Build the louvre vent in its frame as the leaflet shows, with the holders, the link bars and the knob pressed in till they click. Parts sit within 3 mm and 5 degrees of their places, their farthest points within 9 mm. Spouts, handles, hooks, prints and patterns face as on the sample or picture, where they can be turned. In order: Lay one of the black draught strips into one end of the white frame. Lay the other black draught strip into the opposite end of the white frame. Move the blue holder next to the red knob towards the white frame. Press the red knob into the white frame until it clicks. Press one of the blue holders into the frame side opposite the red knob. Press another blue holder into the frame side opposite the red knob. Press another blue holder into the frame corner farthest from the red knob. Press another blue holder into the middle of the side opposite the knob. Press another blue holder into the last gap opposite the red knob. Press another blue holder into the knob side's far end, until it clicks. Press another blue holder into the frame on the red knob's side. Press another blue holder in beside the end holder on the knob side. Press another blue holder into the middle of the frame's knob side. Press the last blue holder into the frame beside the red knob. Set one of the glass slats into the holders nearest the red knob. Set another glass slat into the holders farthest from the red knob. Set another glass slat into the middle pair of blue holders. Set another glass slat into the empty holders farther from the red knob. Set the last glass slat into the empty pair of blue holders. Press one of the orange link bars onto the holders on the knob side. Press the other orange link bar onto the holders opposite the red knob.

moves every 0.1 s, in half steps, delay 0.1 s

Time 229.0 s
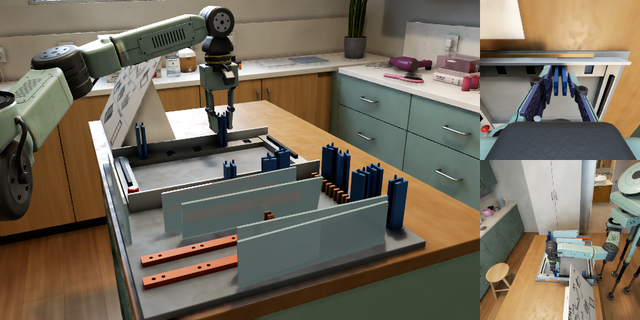C521 R488578514501600500594499535028e412537468

R502424496
R511420485500492500504
R526428464500482500500
R547442438498470501500
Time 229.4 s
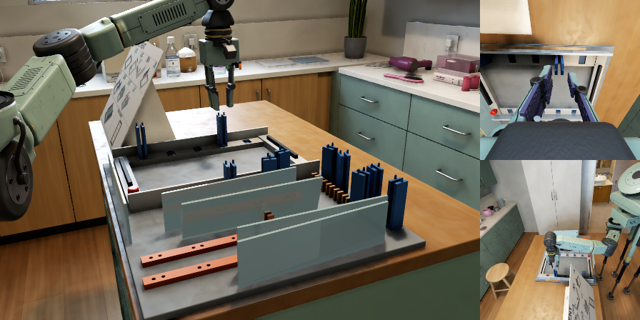C521 R490561510501600500591499541028e417529466

R567460414498458501500
R576478403500452500500
R578490396500450500500
R578498396498450501497
